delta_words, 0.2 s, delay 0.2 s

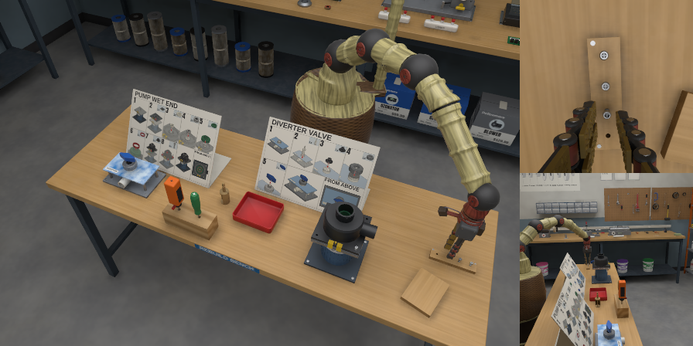R 621 1201 773, -1 100 0, -43 0 -90, 22. Base. Camera 1259, -1 72 69, 100 2 0

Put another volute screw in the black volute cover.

R down 13 near 2 close 22 B500500500
